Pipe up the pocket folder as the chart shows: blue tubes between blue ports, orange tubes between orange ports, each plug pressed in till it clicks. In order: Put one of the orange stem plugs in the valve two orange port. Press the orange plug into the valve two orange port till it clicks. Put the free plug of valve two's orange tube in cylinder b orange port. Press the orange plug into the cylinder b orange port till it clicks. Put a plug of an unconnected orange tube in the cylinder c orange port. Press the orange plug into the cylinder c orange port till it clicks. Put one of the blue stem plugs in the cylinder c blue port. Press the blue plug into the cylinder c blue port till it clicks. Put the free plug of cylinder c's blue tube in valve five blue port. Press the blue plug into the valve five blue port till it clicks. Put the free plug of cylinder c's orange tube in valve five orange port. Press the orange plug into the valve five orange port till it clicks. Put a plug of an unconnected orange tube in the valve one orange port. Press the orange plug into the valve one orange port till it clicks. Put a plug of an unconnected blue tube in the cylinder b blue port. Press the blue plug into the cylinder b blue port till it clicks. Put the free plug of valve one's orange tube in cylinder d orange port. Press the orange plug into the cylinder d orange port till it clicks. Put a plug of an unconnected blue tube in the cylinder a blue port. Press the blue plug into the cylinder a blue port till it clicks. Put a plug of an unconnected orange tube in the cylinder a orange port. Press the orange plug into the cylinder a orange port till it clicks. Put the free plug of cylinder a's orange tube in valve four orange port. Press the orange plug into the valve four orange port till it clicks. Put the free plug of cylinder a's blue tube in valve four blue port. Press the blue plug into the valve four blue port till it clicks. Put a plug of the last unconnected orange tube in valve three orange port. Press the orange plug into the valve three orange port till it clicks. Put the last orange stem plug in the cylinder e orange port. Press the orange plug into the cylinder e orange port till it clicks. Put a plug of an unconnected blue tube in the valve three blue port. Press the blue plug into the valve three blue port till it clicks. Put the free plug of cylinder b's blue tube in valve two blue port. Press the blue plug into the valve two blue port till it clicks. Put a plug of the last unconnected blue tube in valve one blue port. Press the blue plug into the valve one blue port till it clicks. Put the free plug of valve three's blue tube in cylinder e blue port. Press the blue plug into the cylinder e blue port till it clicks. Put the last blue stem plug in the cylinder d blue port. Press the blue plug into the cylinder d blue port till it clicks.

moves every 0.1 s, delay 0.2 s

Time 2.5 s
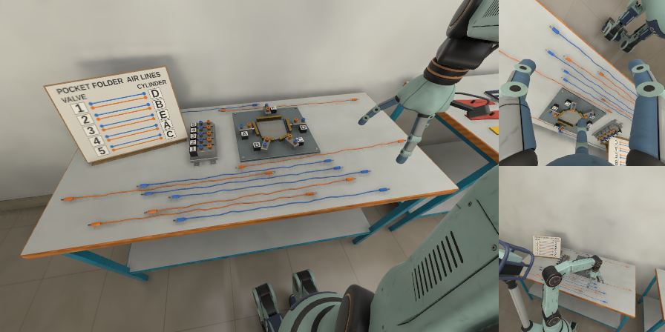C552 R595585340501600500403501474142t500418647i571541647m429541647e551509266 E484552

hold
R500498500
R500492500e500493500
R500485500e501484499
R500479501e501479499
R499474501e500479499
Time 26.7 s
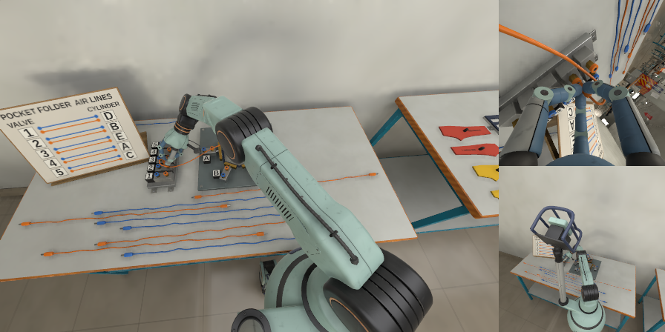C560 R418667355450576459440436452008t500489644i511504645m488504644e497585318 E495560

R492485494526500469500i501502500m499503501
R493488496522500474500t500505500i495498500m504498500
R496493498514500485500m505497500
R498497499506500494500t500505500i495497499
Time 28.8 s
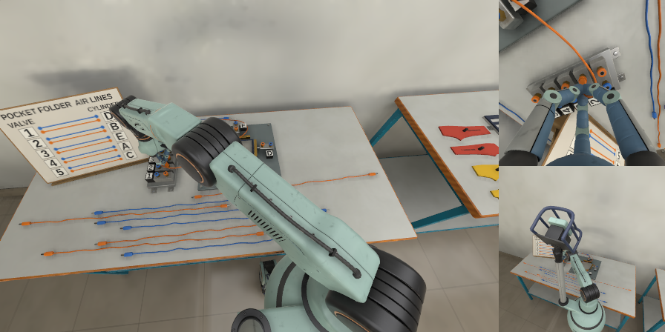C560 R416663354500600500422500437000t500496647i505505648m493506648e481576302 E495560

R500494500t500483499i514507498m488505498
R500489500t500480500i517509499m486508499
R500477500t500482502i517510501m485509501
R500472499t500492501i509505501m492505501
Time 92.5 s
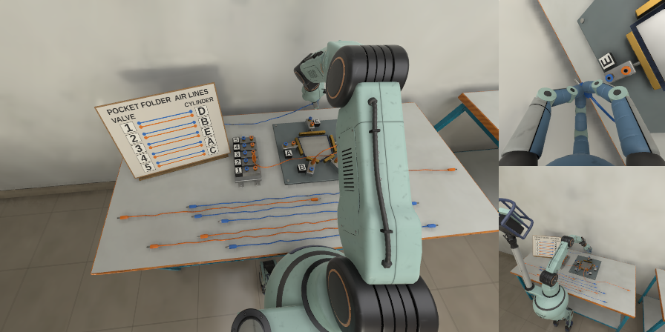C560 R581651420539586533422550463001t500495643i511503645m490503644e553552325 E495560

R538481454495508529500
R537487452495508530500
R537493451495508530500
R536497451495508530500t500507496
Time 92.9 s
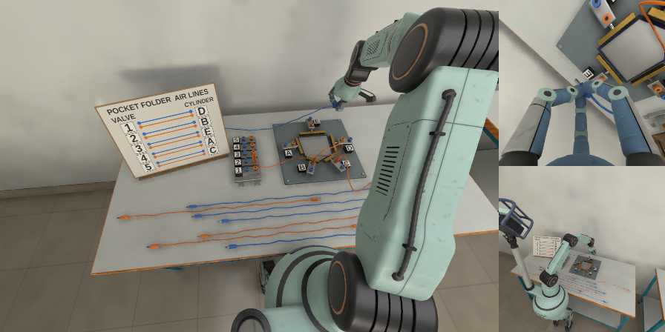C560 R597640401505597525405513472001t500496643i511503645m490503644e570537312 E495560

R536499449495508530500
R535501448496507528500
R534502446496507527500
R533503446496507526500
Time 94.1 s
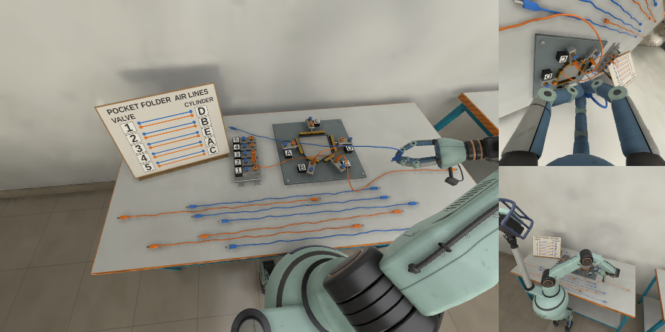C560 R632640334426562524436423501001t500496643i511503645m490503644e617548287 E495560

hold
hold
R491505505
R481512510
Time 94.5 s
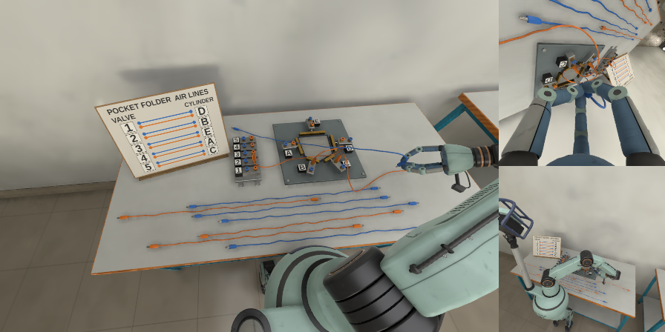C560 R634641330425562524436423501001t500496643i511503645m490503644e619548285 E495560

R472518516498502500500
R465523520496504500500
R460525522495504500500
R459524523495504500500
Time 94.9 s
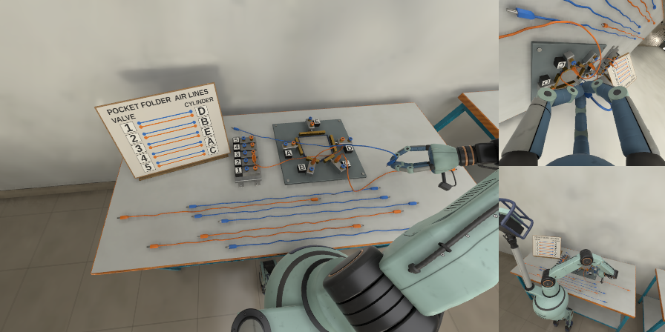C560 R627646334426562524436423503001t500496643i511503645m490503644e616548288 E495560

R462523521496504500500
R468520518498503500500
R478519512
R488518507
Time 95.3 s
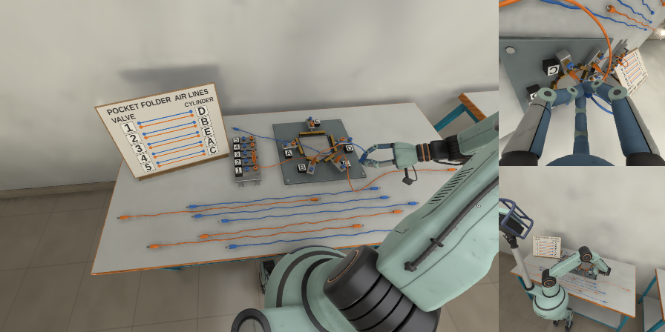C560 R610656344427564524437423512001t500496642i511503645m490503644e610549297 E495560

R495511503
hold
hold
hold
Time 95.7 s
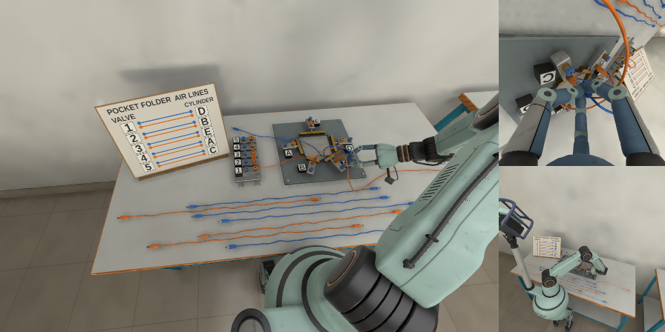C560 R603663348427564524437423513001t500496642i511503645m490503644e609552301 E495560

hold
hold
R503505497
R504508494
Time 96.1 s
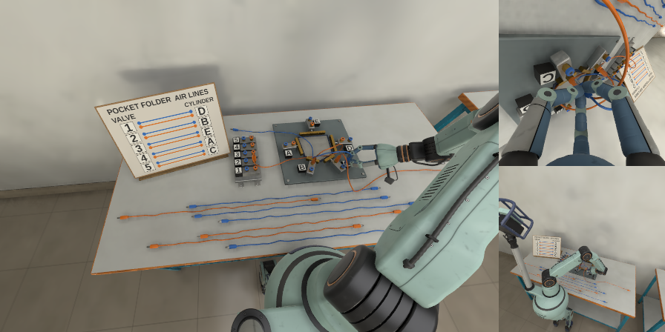C560 R603663348427564524437423513001t500496642i511503645m490503644e609552301 E495560

R502507496
R499505500
R497503503
R497503503
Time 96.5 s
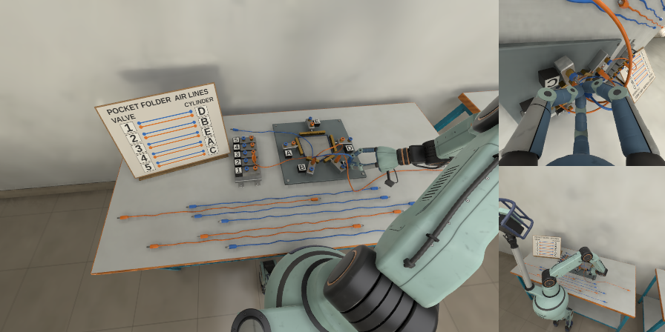C560 R604666347427564525437423513001t500496642i511503645m490503644e610554301 E495560

R500502502
R502501500
R502501498
R500501497
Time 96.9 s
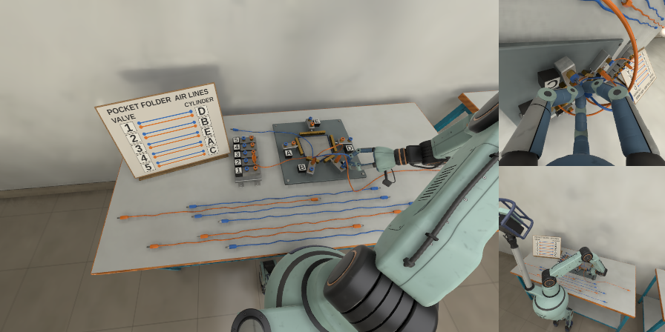C560 R603667348427564524437423513001t500496642i511503645m490503644e610555302 E495560

R498501499
R498500501
R499500501
R501500501
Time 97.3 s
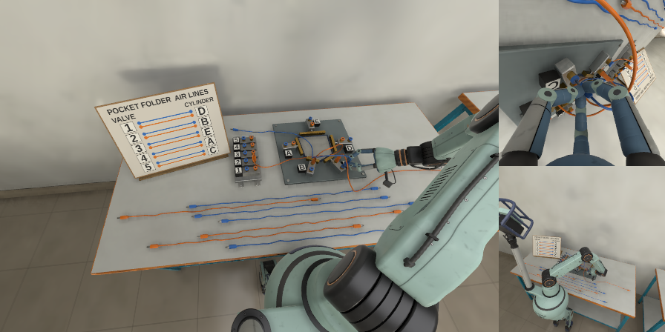C560 R603667347427564525437423513001t500496642i511503645m490503644e610555302 E495560

hold
hold
hold
hold
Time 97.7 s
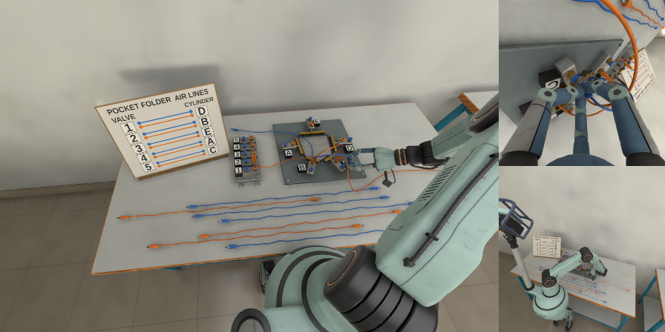C560 R603667347427564524437423513001t500496642i511503645m490503644e610555302 E495560

R500503500
R500505500
R500505500
R500505500
hold
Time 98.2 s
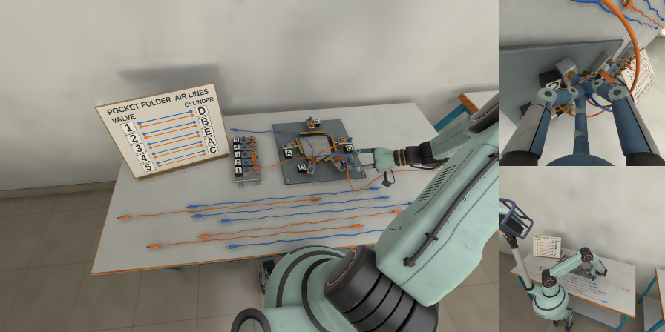C560 R603668347427564525437423512001t500497642i511503645m490504644e611556302 E495560

R500503501
hold
hold
R500503500t500508495i479491486m520490486
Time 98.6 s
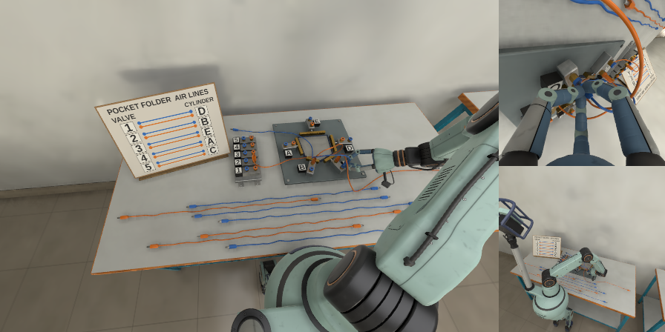C560 R604669347427564525437423512000t500497642i511504645m490504645e611557303 E495560

R500504500t500512492i475488482m524488482
R500503500499500497500t500506496i482492488m518491488
R499500500498500493500t500494502i494499497m505498497
R497495501494500482500t500485505i504504501m496504501
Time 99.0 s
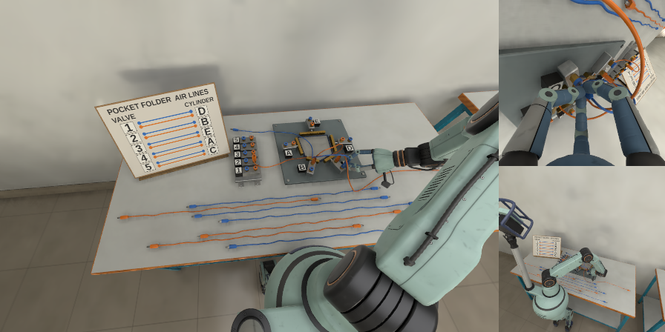C560 R604670347427564524437423513000t500498641i510504645m490504645e611557303 E495560

R495490501490500471500t500486505i505505502m494505502
R492485500488500464500i506506502m494506502
R490484500487500461500t500497501i503503502m496504502
R490486501488500463500i500500501
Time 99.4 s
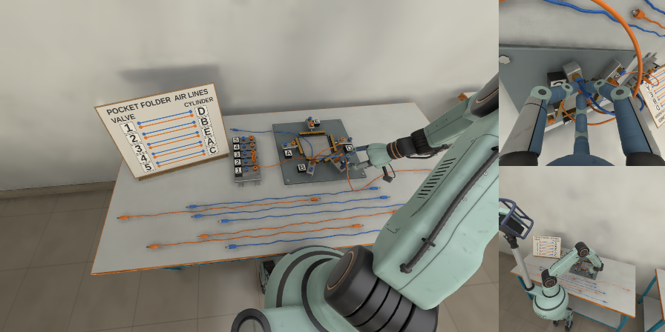C560 R603667347451586516417449520015t500485646i513507646m486507646e600545302 E495560

R492489503491499470500t500505500i496497500m503499501
R495493503495499481500i495497499m505497500
R498498502498500493500t500505500i494497499m505497499
Rt500505500i495497500m506496499
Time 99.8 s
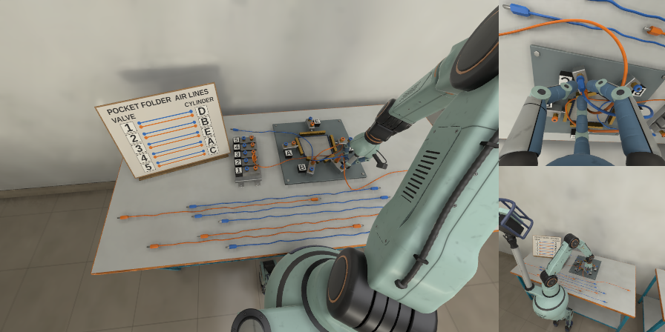C560 R601662348497600501403497524016t500486647i514508647m485509647e578530302 E495560

Rt500505500m505497499
Rt500505500i496497500m504497500
Rt500505500i495497500m504497500
Rt500505500i495497500m505497500
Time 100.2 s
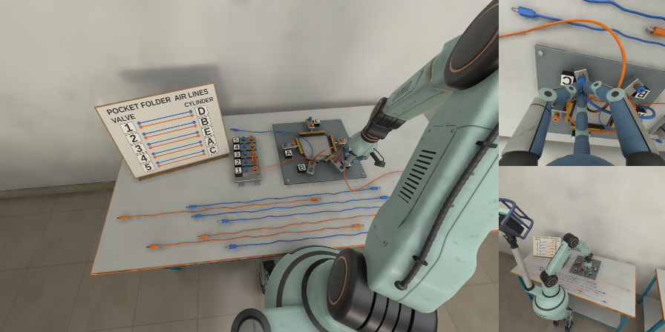C560 R600662348500600500403500524003t500492647i509505647m491505647e576529302 E495560

Rt500506499i494497499m506497499
Ri497499499m507496499
Rt500509495i489494494m510494494
Rt500519489i477487484m523487484
Rt500528481i467481471m533481472
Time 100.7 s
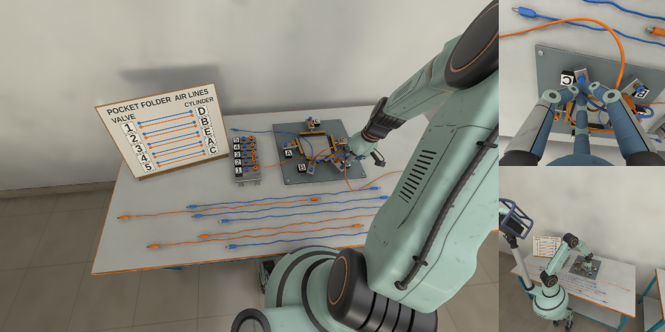C560 R600662348500600500403500524000t500493649i507504649m492505649e576529302 E495560

Rt500530479i465480468m535480469
hold
R501505499
R502510499
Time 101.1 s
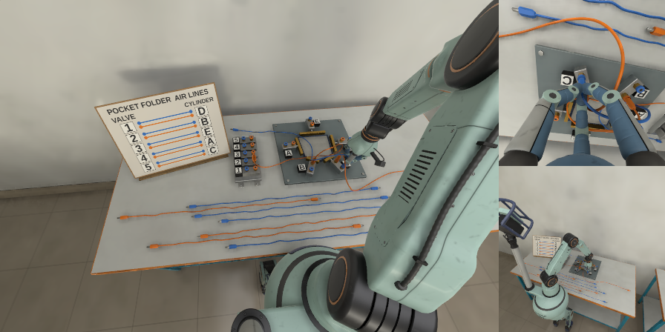C560 R600662348500600500403500524000t500494648i505504648m492505648e576529302 E495560

R501512500
R500513500
R500511500
Rt500527482i469481473m532481473
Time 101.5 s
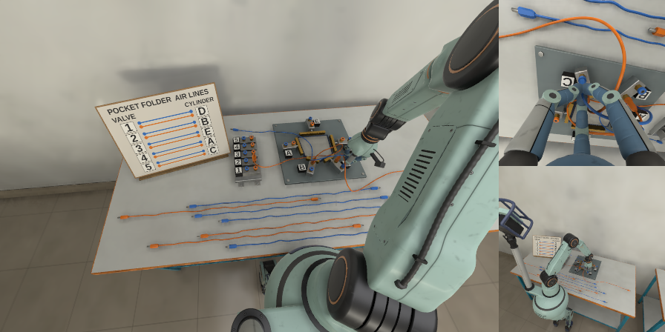C560 R601663348500600500403500524000t500495648i505504648m492505648e577530303 E495560

Rt500523485i473483478m528483478
Rt500519489i478486484m524486484
R500508499t500517490i481488486m521488486
R500504499t500508494i489493491m513492491
R500498499t500492498i505502497m498501497
R500493499t500483499i516508499m487507499
R500488499t500479500i517510500m485509500
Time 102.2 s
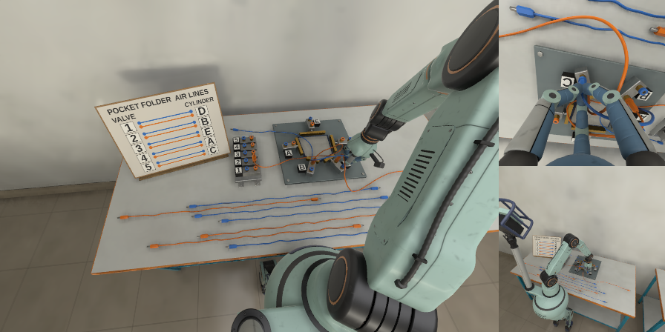C560 R601664348500600500403500524000t500494648i505504648m492505648e577530303 E495560

R500479500t500485500i515509500m486509500
R500473500t500494500i507504500m493504500
R500469500i502501500m498501500
R498468501
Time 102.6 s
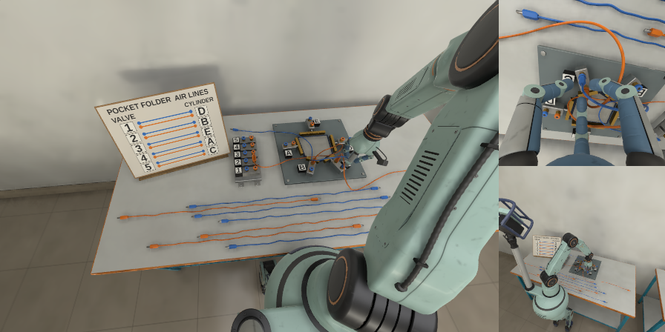C560 R601658348500600500403500524033t500475646i521512646m479512647e575527300 E495560

R490473505499502500500
R480479512497506500500
R466488520494514501500
R455495527491521502500
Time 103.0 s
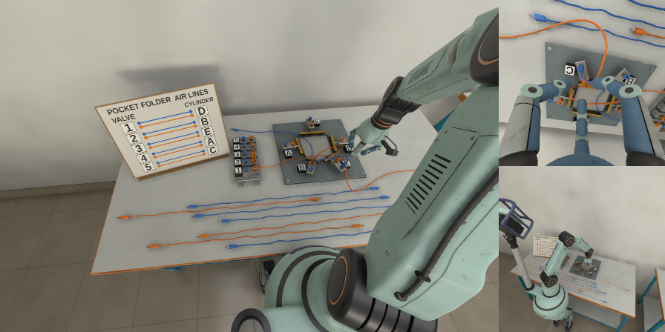C560 R599645349500600500403500525037t500474646i523513646m477513646e571521294 E495560

R452501529488526502500
R455503528488529502500
R459505525488530502500
R460506523487531502500
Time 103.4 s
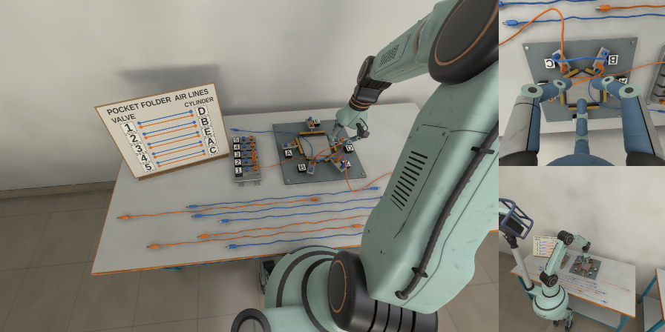C560 R582641359496599487415504552036t500474646i523513646m477513646e565525301 E495560

R463507523487530502500
R465507522488530502500
R466507520488530502500
R467507520488531502500
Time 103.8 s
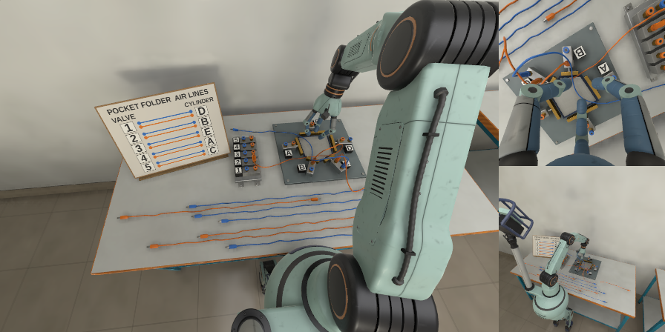C560 R564644370485595473446515583036t500474646i523513646m477513646e561538314 E495560

R468508520488530502500
R468507519488530502500
R468508519488530502500
R468508519488530502500
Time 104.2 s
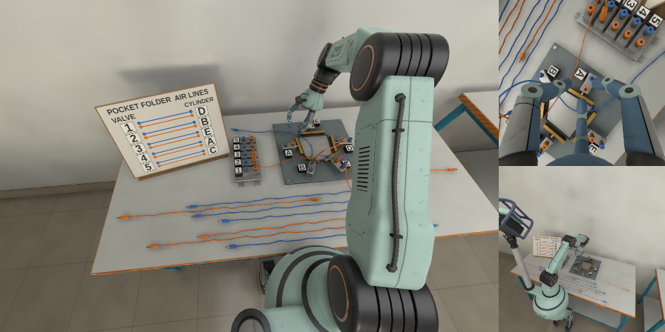C560 R549646379469589466487531594036t500474646i523513646m477513646e559550323 E495560

R468509519488531502500
R468510519488531502500
R467511519488531502500
R466512520488531502500
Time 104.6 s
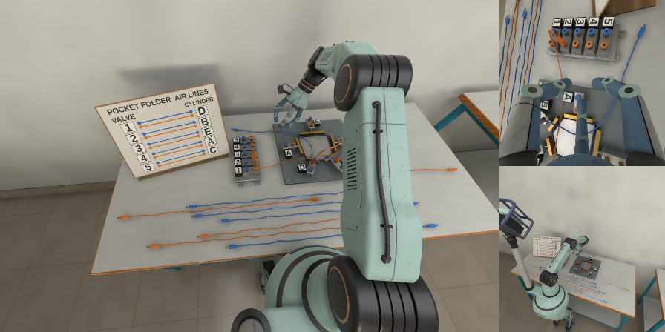C560 R534650388451582468527548583036t500474646i523513646m477513646e557561329 E495560

R465514521488531501500
R465517521488530501500
R462520522488530502500
R460524523489530502500
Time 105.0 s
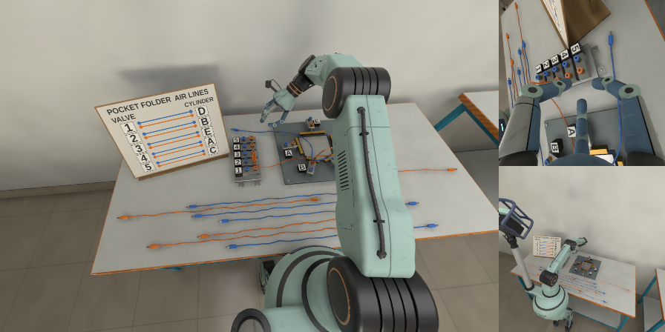C560 R519655397437575479558563552036t500474646i523513646m477513646e554569332 E495560

R461529521490528501500
R462534518491524501500
R471534513495516500500
R482531507499508500500
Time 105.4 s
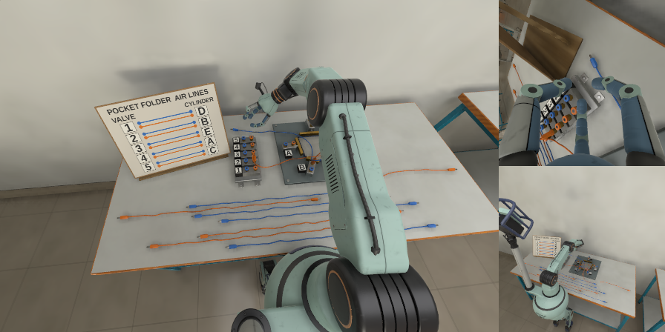C560 R502665407430571495570570512036t500474646i523513646m477513646e548578334 E495560

R491518503
R498507501
hold
hold
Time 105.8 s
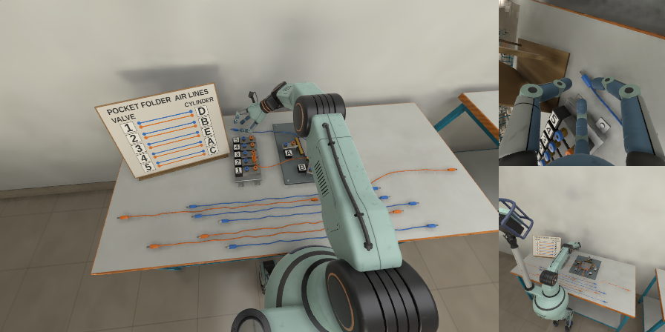C560 R492677411429570502570571498036t500474646i523513646m477513646e543588335 E495560

R495506501500499499500
R490511501500498499500
R488513500500497499500
R489511500500497499500t500506500i495497500m505497500
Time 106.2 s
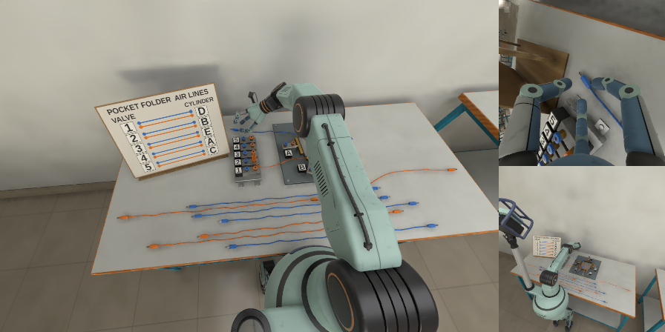C560 R492678411429571502571571498036t500474646i523513646m477513646e542589336 E495560

R493510500t500512500i490494500m510494500
R496507500t500512500i490494500m510494500
R498504500t500504500i497498500m503498500
R500503500t500505498i493496497m507496497
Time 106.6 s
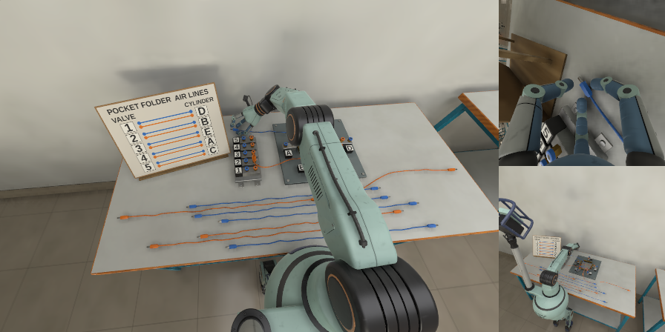C560 R487683411430572499572570501028t500479647i519511647m481511647e540597336 E495560

R500503500t500510495i486493492m514492492
Rt500516492i480489488m520489488
R500501500m519491489
hold
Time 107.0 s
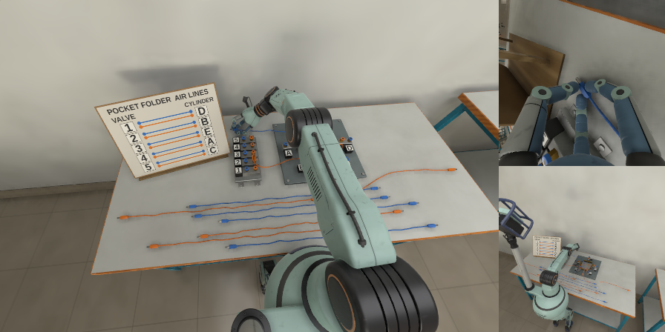C560 R487685411430572499572570501010t500488645i512506645m488506645e539598336 E495560

hold
hold
Rm516495491
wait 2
R504488500
R508474499501499498500
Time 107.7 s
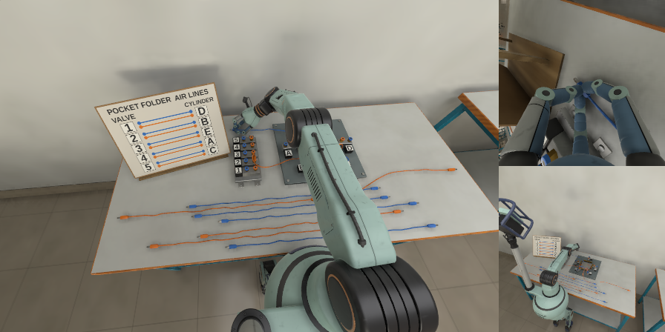C560 R487685411430572499572570501002t500494642i510502644m490502644e539599336 E495560

R514464498506494491500
R519462497511488483500
R521467495513485480500
R521474494515484478500
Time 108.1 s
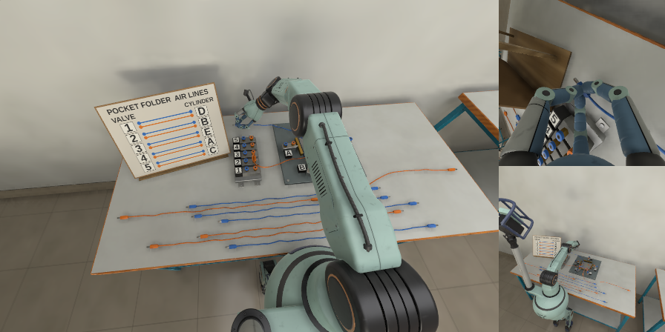C560 R492673410437578500577562510002t500494642i510503644m490502644e540586335 E495560

R521479494515484477500
R521481492515484477500
R519484489515484477500
R518485487515484476500
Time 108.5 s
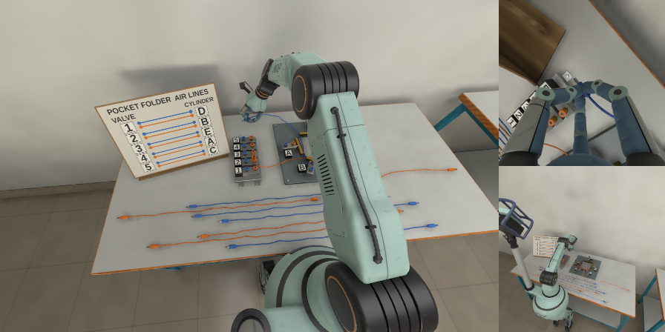C560 R502663408465593507587530539002t500494642i510503644m490502644e537564329 E495560

R516486484515484476500
R514487481515485477500m517496491
R511489478515485478500
R507490476514485478500
